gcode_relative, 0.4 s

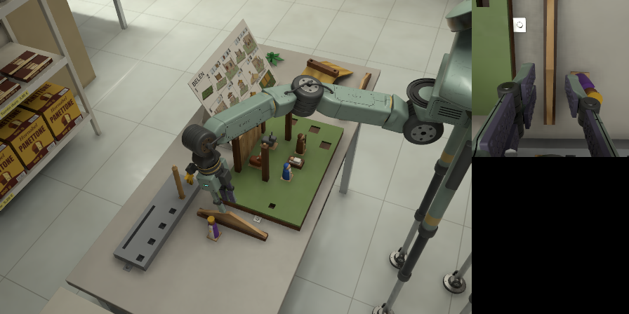R 670 441 119, -20 -1 -98, -1 100 0, 32. Base. Camera 247 1063 1142, 34 -58 -74, -89 -44 -7

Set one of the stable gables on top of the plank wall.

G91 G1 X-5.4 Y-0.8 Z-34.9 A0.4 B0.4 C-0.4 S32.1
